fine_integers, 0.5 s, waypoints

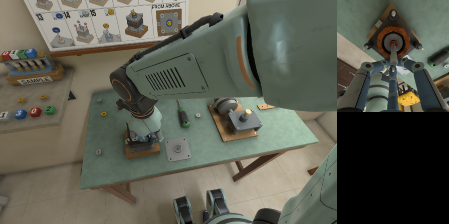R 295 212 106, -1 -1 -100, 25 -97 1, 9, tips 0 -11 146, 11 7 146, -12 7 146. Base. Camera 54 196 571, 57 -12 -81, -20 -98 0
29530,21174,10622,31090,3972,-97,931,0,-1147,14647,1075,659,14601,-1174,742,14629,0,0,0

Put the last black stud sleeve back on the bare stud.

29551,21193,10605,31098,3972,-78,1608,0,-1513,14662,1437,897,14614,-1537,956,14655,0,-1,0
